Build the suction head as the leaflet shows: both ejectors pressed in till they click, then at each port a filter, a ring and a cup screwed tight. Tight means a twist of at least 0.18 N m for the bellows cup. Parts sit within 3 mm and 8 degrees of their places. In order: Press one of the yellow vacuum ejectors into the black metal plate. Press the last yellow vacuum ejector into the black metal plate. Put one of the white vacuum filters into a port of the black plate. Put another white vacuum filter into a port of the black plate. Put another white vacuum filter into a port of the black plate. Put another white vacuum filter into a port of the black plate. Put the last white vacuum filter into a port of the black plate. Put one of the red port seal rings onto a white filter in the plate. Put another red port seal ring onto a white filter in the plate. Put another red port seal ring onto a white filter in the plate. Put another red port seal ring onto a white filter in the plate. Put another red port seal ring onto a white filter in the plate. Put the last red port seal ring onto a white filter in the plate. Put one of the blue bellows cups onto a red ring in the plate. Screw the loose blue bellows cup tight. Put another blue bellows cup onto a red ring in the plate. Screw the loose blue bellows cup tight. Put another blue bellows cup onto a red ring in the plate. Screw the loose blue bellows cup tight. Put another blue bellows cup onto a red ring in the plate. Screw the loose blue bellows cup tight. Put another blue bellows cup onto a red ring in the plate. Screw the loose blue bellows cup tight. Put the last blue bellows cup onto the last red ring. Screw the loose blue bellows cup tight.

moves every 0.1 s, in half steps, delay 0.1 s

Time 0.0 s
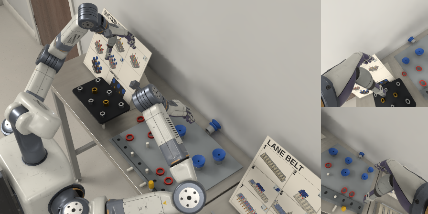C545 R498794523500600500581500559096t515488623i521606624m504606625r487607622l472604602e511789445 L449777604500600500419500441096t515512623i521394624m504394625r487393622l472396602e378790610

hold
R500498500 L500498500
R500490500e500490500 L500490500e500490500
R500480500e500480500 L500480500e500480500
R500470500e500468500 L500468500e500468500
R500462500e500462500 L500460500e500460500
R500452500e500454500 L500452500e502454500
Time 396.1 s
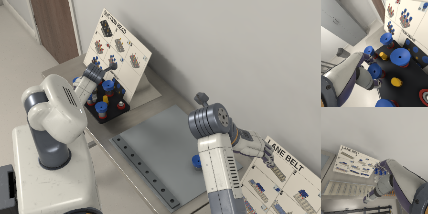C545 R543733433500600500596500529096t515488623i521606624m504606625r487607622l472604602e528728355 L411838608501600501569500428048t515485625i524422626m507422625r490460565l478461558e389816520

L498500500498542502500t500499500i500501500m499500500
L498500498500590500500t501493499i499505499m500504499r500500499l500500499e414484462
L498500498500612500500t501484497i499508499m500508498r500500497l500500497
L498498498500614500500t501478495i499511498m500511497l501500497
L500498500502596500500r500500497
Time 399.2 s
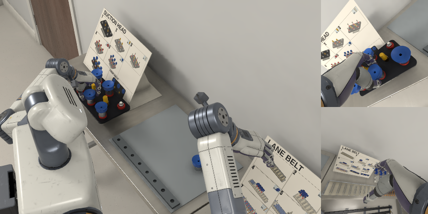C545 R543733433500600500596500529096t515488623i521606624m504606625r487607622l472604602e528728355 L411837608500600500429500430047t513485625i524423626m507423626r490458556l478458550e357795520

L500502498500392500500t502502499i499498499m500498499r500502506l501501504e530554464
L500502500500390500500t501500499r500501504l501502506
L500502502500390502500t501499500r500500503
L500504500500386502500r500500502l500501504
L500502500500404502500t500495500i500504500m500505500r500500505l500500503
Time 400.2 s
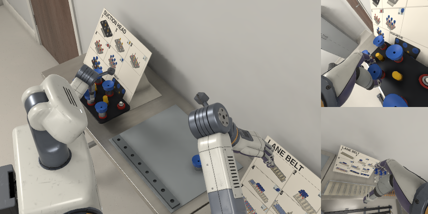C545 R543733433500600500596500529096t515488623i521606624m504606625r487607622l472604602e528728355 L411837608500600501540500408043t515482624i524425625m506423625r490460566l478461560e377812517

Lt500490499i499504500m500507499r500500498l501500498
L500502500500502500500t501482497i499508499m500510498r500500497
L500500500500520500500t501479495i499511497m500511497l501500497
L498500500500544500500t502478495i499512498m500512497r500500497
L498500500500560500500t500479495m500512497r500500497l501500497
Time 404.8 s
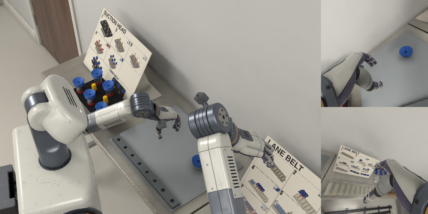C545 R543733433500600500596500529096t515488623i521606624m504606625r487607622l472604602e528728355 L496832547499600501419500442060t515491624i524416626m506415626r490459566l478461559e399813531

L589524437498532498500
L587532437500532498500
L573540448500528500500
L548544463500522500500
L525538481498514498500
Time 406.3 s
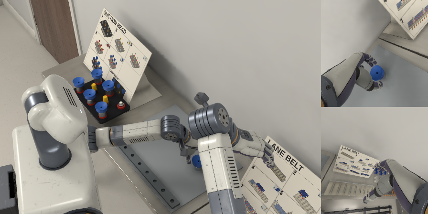C545 R543733433500600500596500529096t515488623i521606624m504606625r487607622l472604602e528728355 L523850529500600501404500472059t515490624i524416626m506416626r490459566l478461559e418818527

L500516500t500498500i500501500m500502500
L500508500t501494499i500501499m500502499r500500499l501500499
Lt501487498i499504499m500505498r500500497l501500497
Lt501483497i499507499m500508498
Li499506499r500500497
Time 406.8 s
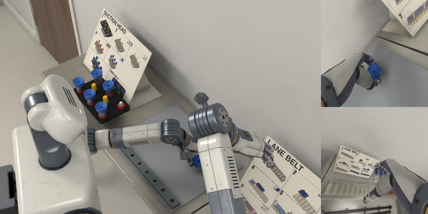C545 R543733433500600500596500529096t515488623i521606624m504606625r487607622l472604602e528728355 L523854529500600501404500472041t515481624i523425625m506425625r490460564l479461558e418819526

Lt501483497i500509499m500510498r500500497l501500498
Ll501500498
L500494502500498500500r500500497l500500498
L494474506500494500500r500500497l500500498
L485452515500486500500
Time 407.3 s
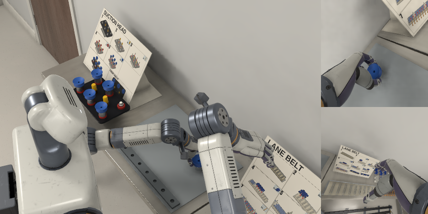C545 R543733433500600500596500529096t515488623i521606624m504606625r487607622l472604602e528728355 L523853529500600500404500471040t515480624i524426626m506426625r490460560l479461554e418819526

L460444536500478500500r500499497l500499498
L437446555500470500500
L423456570500466500500
L420464574500464500500r500499499l500499499
L418472578500464502500
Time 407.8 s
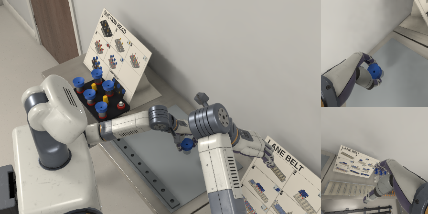C545 R543733433500600500596500529096t515488623i521606624m504606625r487607622l472604602e528728355 L509841541500600500414501450040t515481624i524426626m506426625r490459557l479460552e410817528

L418474576500464502500
L418478576500464500500r499499499l500499499
L418480576500464500500e444482503
L416480576500464502500
L416478576500464502500
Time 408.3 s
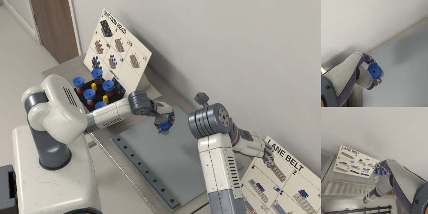C545 R543733433500600500596500529096t515488623i521606624m504606625r487607622l472604602e528728355 L486834563500600500437500423040t515481624i524426625m506426625r490458556l478458551e392812530

L418480576500464500500
L418480576500464500500
L418480576500464502500
L416482576502464502500
L418484578502466502500
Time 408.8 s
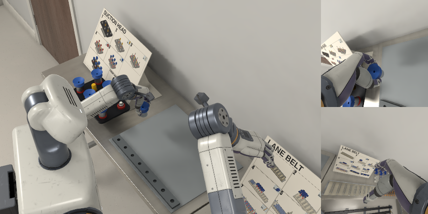C545 R543733433500600500596500529096t515488623i521606624m504606625r487607622l472604602e528728355 L467829581500600500461500408040t515481624i524426625m506426625r489458556l478458551e385810528

L416490578500464502500
L418500576500464500500e486492501
L423514570500466500500
L446530549502476502500
L471542526502486502500
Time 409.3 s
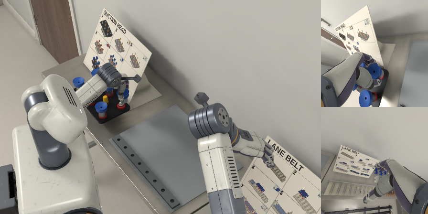C545 R543733433500600500596500529096t515488623i521606624m504606625r487607622l472604602e528728355 L446829600500600499491499400034t515477624i524428625m506428625r489458556l478458551e381809528

L492532508i499508498m500508498r500499500
Lt500489498i499507499m500507499
L502500500t500491498i499505499m500506499
Lt500492498m500505499
Lt501494499i499503500m500504499
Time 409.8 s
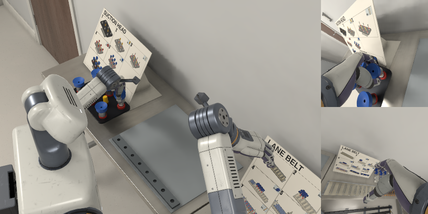C545 R543733433500600500596500529096t515488623i521606624m504606625r487607622l472604602e528728355 L444834602500600500494500400034t515478624i524428625m506429625r490457556l478458551e381810526

Lt501495499i499502500m500503499r500500501l501501501
Lr500501502l501501502
L500500498500500504500t500495499m500502499
L500500498501500512500i500502500r500501502l501501502
L502500498501500520500
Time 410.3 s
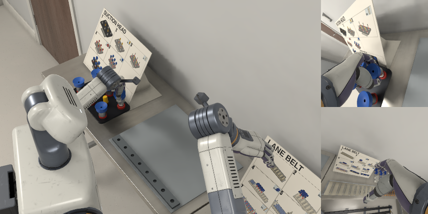C545 R543733433500600500596500529096t515488623i521606624m504606625r487607622l472604602e528728355 L444834601496600501494500400035t515479624i524428625m506429625r490458558l479459553e381810527

L504500498499500522500t501493499i500503499m500503499l500500501
L502500498499500518500m500504499
Lr500500499l500499499
Lt500492499
L500498500t500491499i499504500m500505499r500499498
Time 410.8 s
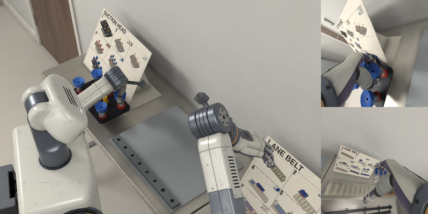C545 R543733433500600500596500529096t515488623i521606624m504606625r487607622l472604602e528728355 L444835601484599500494499400035t515478624i524428625m506429625r490458558l478459553e383808531

Lt500490499r500499498l500500499
Lt501491498
L500506502t501493499i499503499m500504499
L500510502t500495499i500502499m500503499
L500512500t500497500i500501500m500502500r500501502l501500501
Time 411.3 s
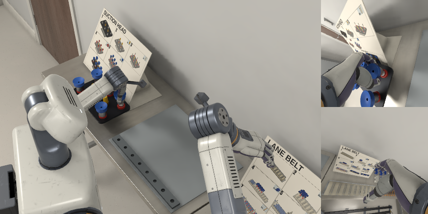C545 R543733433500600500596500529096t515488623i521606624m504606625r487607622l472604602e528728355 L444835601484599500494499400035t515478624i524428625m506429625r490457557l478459552e383808531

L500512500r500501503l501501502
L500510500r500501503l501501503
L500510500m500502499r500501502
L500510500t500498499r500500502l500500502
L500508500r500500502l500500502
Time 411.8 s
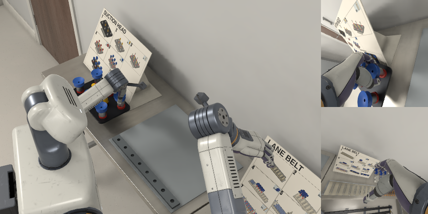C545 R543733433500600500596500529096t515488623i521606624m504606625r487607622l472604602e528728355 L444838601484599500494499400034t515478625i524428626m506429625r490459560l479460555e383808530

Li500499500m500501500r500500502
Lt500499500r500501502l501501502
Lt500498500i500500499m500501500
hold
Lt500499500i500501500
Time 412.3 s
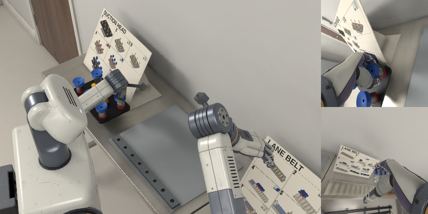C545 R543733433500600500596500529096t515488623i521606624m504606625r487607622l472604602e528728355 L444839601484599500494499400033t515477624i524428625m506430625r490460563l479461557e383809530

Lt500501500i500499501m500501500
Lt500502500i500498501m500498500l500500499
Lt500504500i500495500m500496500
Lt500507500i500493500m500492500l500499500
Lt500511500i500490500m500489500r500500501l500500501
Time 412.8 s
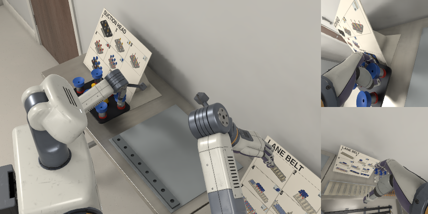C545 R543733433500600500596500529096t515488623i521606624m504606625r487607622l472604602e528728355 L444839601484599500494499400041t515481624i524424626m506426625r490460563l479461557e383809530

Lt500509500r500500502l500500502
hold
Lm500498500r500500502l500500502
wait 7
L500498500500500498500
L498494500501500490500
